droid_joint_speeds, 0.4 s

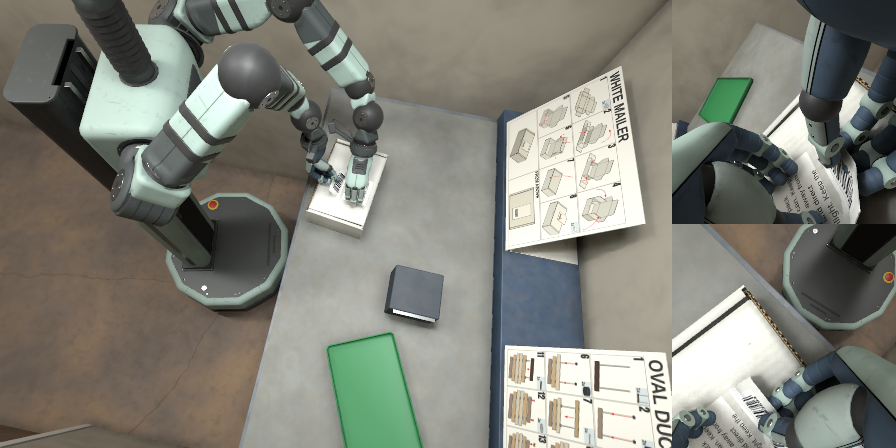R joints 136 -15 45 114 42 -17 -135, 424 -56 906, 74 -34 -58, -58 9 -81, 0, tips 12 33 104, 17 46 105, 2 44 106, -11 40 102. L joints 122 -13 16 83 -34 -27 -64, 470 -79 896, 4 0 -100, 19 98 0, 33, tips 13 -15 105, 18 -61 105, 4 -62 105, -11 -63 102. Torso joints 705. Base. Camera 371 -523 1744, 6 38 -92, 100 -3 5

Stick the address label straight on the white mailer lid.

[0.00, 0.00, 0.00, 0.00, 0.00, 0.00, 0.00, 0.83, 0.000, -0.016, 0.001, 0.003, 0.022, 0.001, -0.001, 0.030, -0.002, 0.000, 0.016, 0.000, 0.00, 0.00, 0.00, 0.00, 0.00, 0.00, 0.00, 0.57, -0.002, -0.003, 0.000, 0.000, -0.003, 0.000, -0.002, -0.002, 0.000, 0.000, 0.000, 0.000, 0.000, 0.000, 0.000, 0.000]
